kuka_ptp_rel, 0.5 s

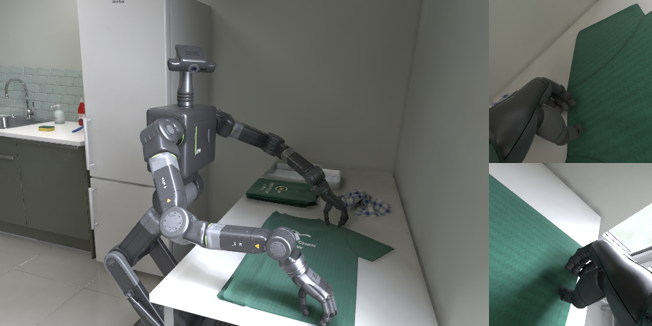R joints 36 34 -17 66 37 -59 -1, 596 -405 816, 0 -1 -100, 100 0 0, 32, tips 15 23 124, 21 70 125, 4 70 125, -12 69 122, -28 72 109. L joints 64 37 -83 78 40 -50 55, 597 213 816, 0 0 -100, -100 1 0, 32, tips 15 -23 124, 21 -70 125, 4 -70 125, -12 -70 121, -28 -73 109. Torso joints 329. Base. Camera 645 -1245 1450, -29 92 -26, 95 31 4

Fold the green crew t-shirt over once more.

R: GRIP(17.7)
R: SET_thumb({thumb_x 0.0, thumb_y 3.3, thumb_z 0.2})
R: SET_index({index_x 0.0, index_y -5.7, index_z 0.1})
R: SET_middle({middle_x 0.0, middle_y -5.2, middle_z -0.1})
R: SET_ring({ring_x 0.0, ring_y -8.3, ring_z 0.1})
R: SET_little({little_x 0.8, little_y -6.6, little_z 0.1})
L: GRIP(17.7)
L: SET_thumb({thumb_x -0.1, thumb_y -3.5, thumb_z 0.1})
L: SET_index({index_x 0.0, index_y 4.7, index_z 0.0})
L: SET_middle({middle_x 0.0, middle_y 6.3, middle_z 0.1})
L: SET_ring({ring_x 0.0, ring_y 5.6, ring_z 0.0})
L: SET_little({little_x -0.2, little_y 7.9, little_z 0.0})
